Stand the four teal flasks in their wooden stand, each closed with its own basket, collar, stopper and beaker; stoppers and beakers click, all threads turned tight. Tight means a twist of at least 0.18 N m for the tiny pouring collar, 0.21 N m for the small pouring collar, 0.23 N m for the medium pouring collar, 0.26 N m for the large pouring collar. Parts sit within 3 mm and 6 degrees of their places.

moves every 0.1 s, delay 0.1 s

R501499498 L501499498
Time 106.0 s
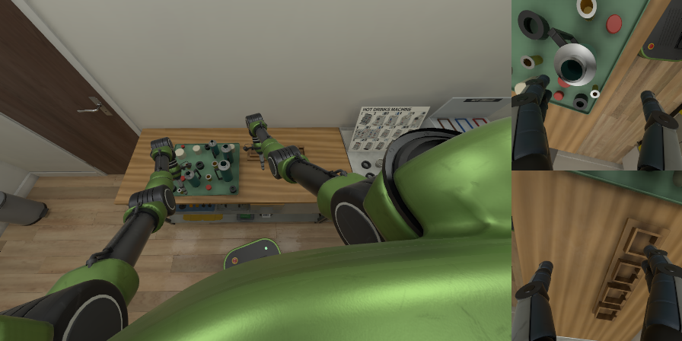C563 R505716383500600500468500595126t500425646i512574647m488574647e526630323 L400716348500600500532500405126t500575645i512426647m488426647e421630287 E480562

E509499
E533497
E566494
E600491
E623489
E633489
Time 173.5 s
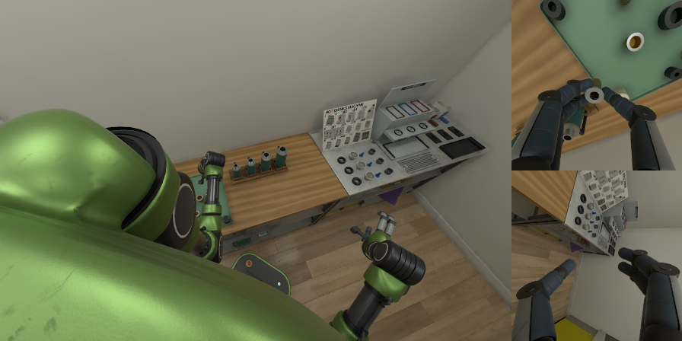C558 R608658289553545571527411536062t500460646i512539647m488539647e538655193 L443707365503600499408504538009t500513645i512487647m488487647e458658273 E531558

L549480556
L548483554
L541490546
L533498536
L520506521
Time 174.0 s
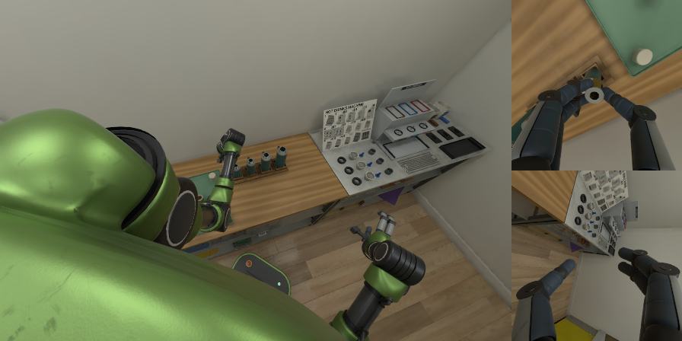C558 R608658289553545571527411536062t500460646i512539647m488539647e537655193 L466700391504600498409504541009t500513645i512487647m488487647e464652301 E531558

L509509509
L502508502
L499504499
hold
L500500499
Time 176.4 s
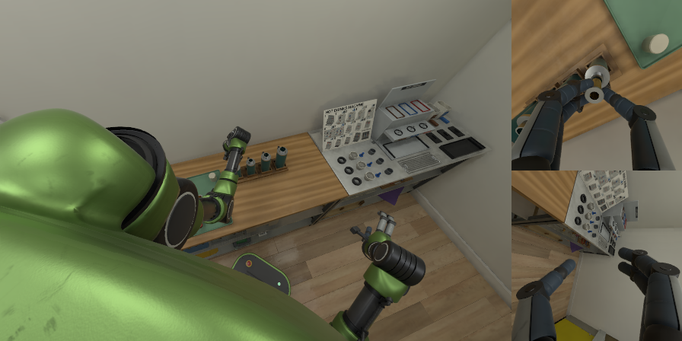C558 R608658289553545571527411536062t500460646i512539647m488539647e538655193 L469705394505600497409506541009t500513645i512487647m488487647e465652304 E531558

L500510499
L500506499
hold
hold
hold
L500505499
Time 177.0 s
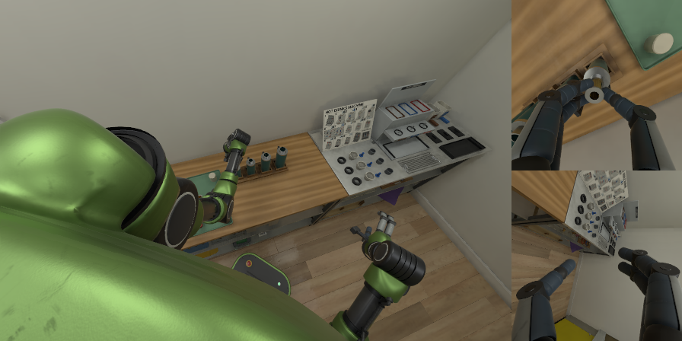C558 R608658289553545571527411536062t500460646i512539647m488539647e538655193 L469708394505600498409506541009t500513645i512487647m488487647e465652303 E531558

L500511499
L500513499
L500509499
L500505499
hold
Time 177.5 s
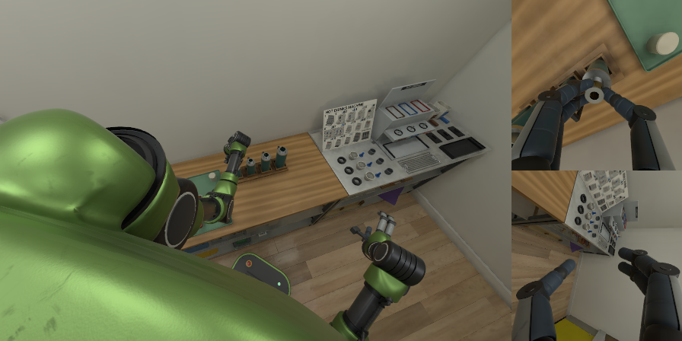C558 R608658289553545571527411536062t500460646i512539647m488539647e538655193 L469712394505600497409506541009t500513645i512487647m488487647e465652304 E531558

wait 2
Lt500497499i500502499m500502499
Lt500499500i500501500m500501500
Lt500501500i500499500m500499500
Lt500502500i500498500m500498500
Lt500504500i500496500m500496500
Lt500505500i500495500m500495500
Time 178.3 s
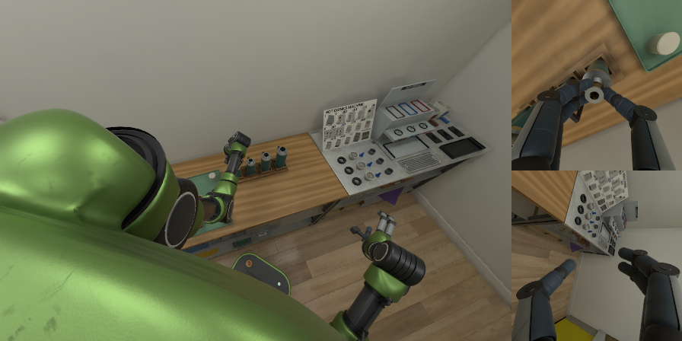C558 R608658289553545571527411536062t500460646i512539647m488539647e538655193 L469713394505600498409506541013t500515646i512485647m488485647e465652304 E531558

Lt500512500i500488500m500488500
Lt500518500i500482500m500482500
Lt500516500
hold
hold
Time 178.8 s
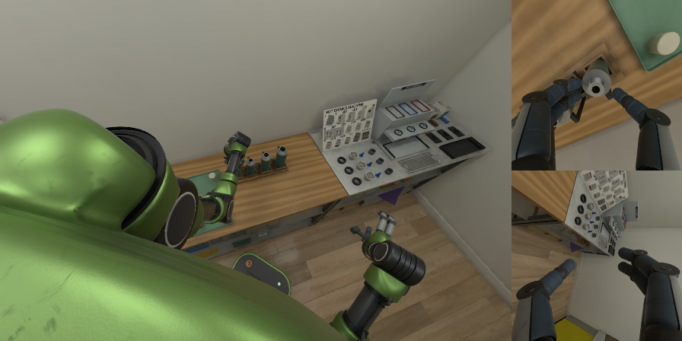C558 R608658289553545571527411536062t500460646i512539647m488539647e538655193 L469713394505600498409506541048t500533646i512468647m488468647e465652304 E531558

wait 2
L500500499
L500501499
L500503499
L499504499
L499502499
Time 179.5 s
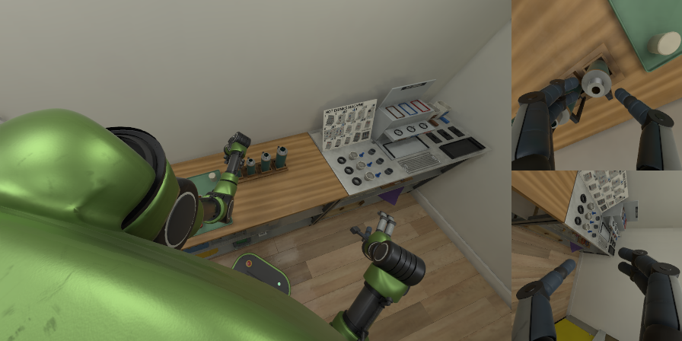C558 R608658289553545571527411536062t500460646i512539647m488539647e538655193 L470714394505600497409506541053t500535646i512466647m488466647e465652304 E531558

L499498499
L499488498
L496480496
L482480488500502500500
L465486478
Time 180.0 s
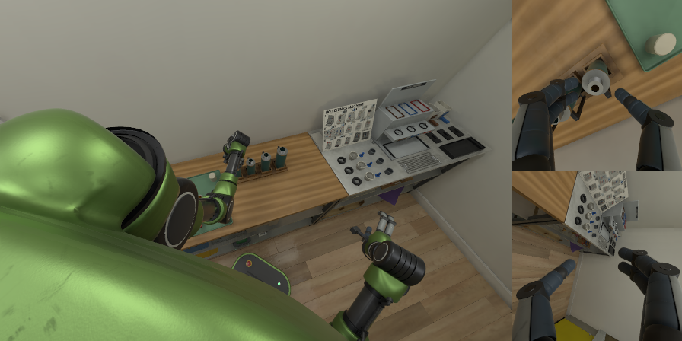C558 R608658289553545571527411536062t500460646i512539647m488539647e537655193 L467709393505600498409506542053t500535646i512466647m488466647e464652302 E531558

L448497468500503501500
L438504462501502501500
L434510459501502501500
L433512459501501501500
L433514460
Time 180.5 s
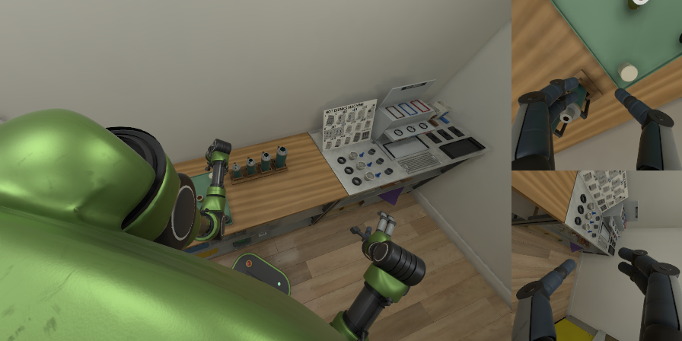C558 R608658289553545571527411536062t500460646i512539647m488539647e538655193 L442711378505600498411505545053t500535646i512466647m488466647e457657285 E531558

L433514460500499502500
L434515459500498502500
L434515459501498502500
L434515459501498502500
L433515459501498502500
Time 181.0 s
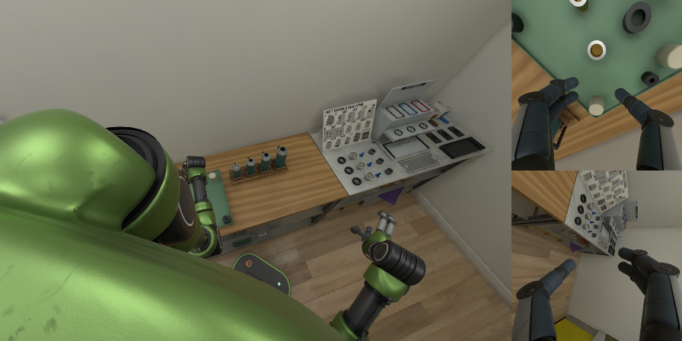C558 R608658289553545571527411536062t500460646i512539647m488539647e538655193 L415717363503600499410504543053t500535646i512466647m488466647e456658275 E531558

L433515459500497502500
L433515459
L435517460500498502500
L438519462501499502500
L447521468
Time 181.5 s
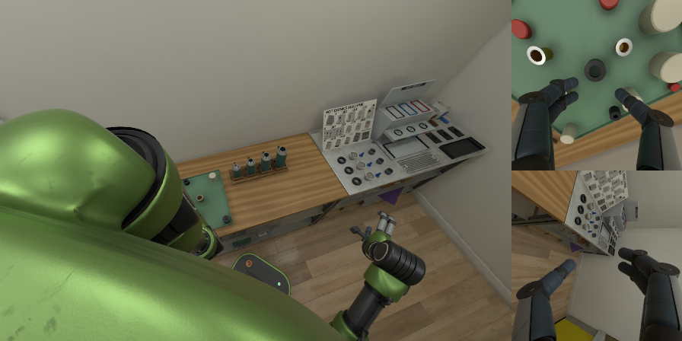C558 R608658289553545571527411536062t500460646i512539647m488539647e538655193 L386724346502600499409502540053t500535646i512466647m488466647e456658273 E531558

L459522475500501502500
L475520485500501502500
L489517493
L498511498
L500505500
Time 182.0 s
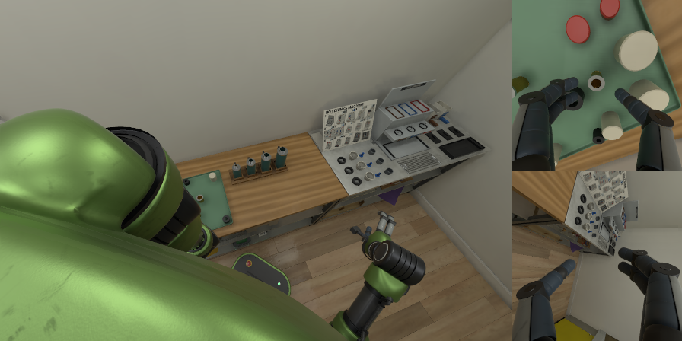C558 R608658289553545571527411536062t500460646i512539647m488539647e538655193 L373733339500600500409500541053t500535646i512466647m488466647e452658276 E531558

hold
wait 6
L501500500
hold
hold
hold
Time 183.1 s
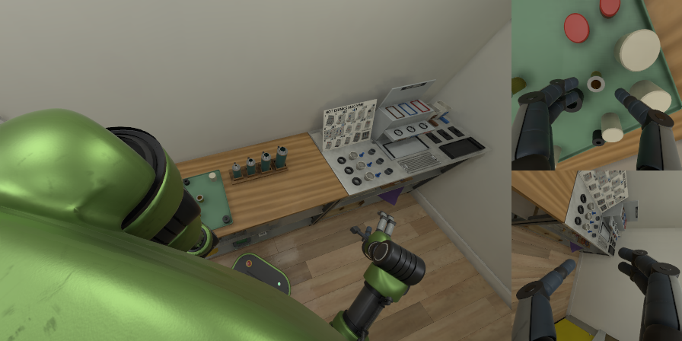C558 R608658289553545571527411536062t500460646i512539647m488539647e538655193 L373734339500600500409500541053t500535646i512466647m488466647e451658276 E531558

L500505500499500498500t500495500i500505500m500505500
L500510500498500496500i500506500m500506500
L500514499t500495500
L500514498t500494500i500506500m500506500
L500511499500500499500t500494500i500506500m500506500
L500508499t500494500i500506500m500506500
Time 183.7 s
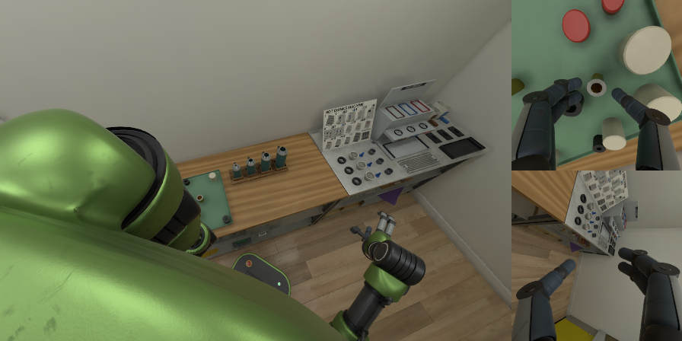C558 R608658289553545571527411536062t500460646i512539647m488539647e538655193 L373738339504600498409504541042t500530646i512471647m488471647e449657278 E531558

Lt500494500i500506500m500506500
Lt500494500i500506500m500506500
Lt500494500i500506500m500506500
Lt500494500i500506500m500506500
Lt500499499i500501499m500506499
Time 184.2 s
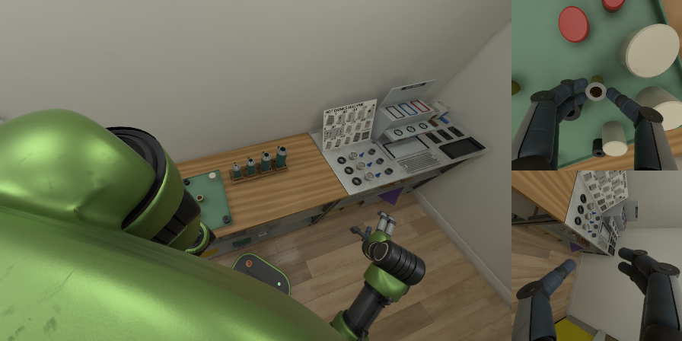C558 R608658289553545571527411536062t500460646i512539647m488539647e538655193 L373740339504600498409505541024t500521646i512480647m488481647e448657279 E531558

Lt500497499i500503499m500502499
Lt500495498i500505498m500503498
L501498499m500502499
L501493499
L502485500
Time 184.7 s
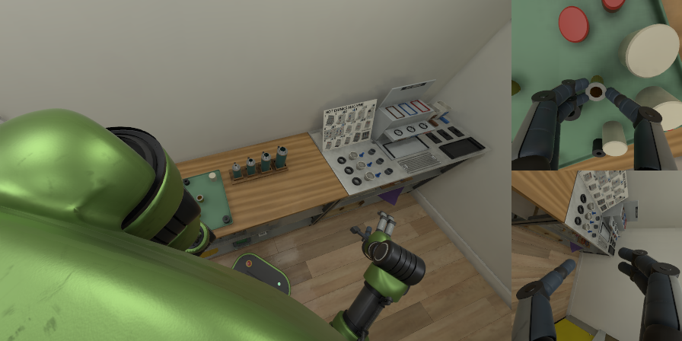C558 R608658289553545571527411536062t500460646i512539647m488539647e538655193 L373740339504600498409505541022t500520646i512480647m488482647e448657278 E531558

L507475503500499500500
L516467508500498500500
L531462516
L544463523500500500500
L555466528500503500500
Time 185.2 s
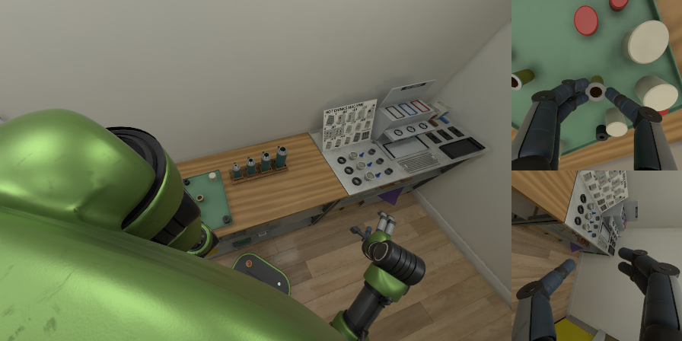C558 R609658289554545571527411536062t500460646i512539647m488539647e538655193 L380728343504600498408504539022t500520646i512480647m488482647e454658275 E531558

L560471531500504500500
L563475533500505499500
L564478534500506499500
L564479534500506499500
L565479534500506499500
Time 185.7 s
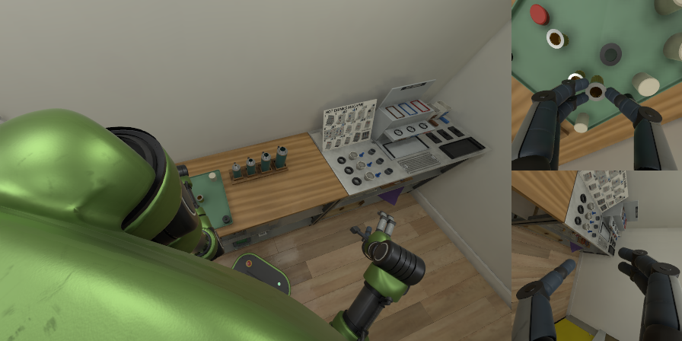C558 R608658289554545571527411536062t500460646i512539647m488539647e538655193 L406716356503600498411504546022t500520646i512480647m488482647e457658272 E531558

L565479534500506499500
L565479534501506499500
L565479534501506499500
L565479534500506499500
L564479535500505499500
